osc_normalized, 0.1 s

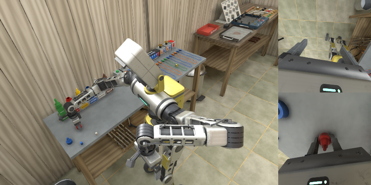R 466 -410 15, 0 0 -100, 2 -100 0, 39. L 303 317 361, 0 0 -100, 0 -100 0, 110. Base. Camera 492 656 1095, -36 -66 -65, -83 54 -9

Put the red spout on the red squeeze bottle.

[0.003, -0.005, 0.055, 0.000, 0.000, 0.000, 0.44, 0.000, 0.000, 0.000, 0.000, 0.000, 0.000, -1.00, 0.000, 0.000, 0.000]
